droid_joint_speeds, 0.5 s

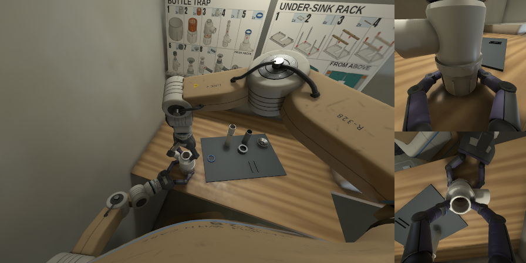R joints 95 -15 -110 68 -72 12 124, 374 4 143, 0 0 -100, 64 77 0, 33, tips 0 -25 146, 0 25 146. L joints 1 4 -13 66 -48 10 75, 370 8 27, 50 -85 -17, -86 -50 0, 61, tips 0 38 146, 0 -40 147. Torso joints 575. Base. Camera 93 -8 639, 63 -8 -77, -12 -99 0

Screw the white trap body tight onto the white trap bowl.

[-0.03, 0.00, 0.03, -0.02, -0.03, -0.02, 1.17, 0.85, 0.000, 0.000, 0.000, 0.000, 0.001, 0.002, 0.01, 0.00, 0.00, -0.02, 0.00, 0.01, -0.01, 0.64, 0.000, 0.000, 0.000, 0.000, 0.000, 0.000, 0.003, 0.000, 0.000, 0.000]
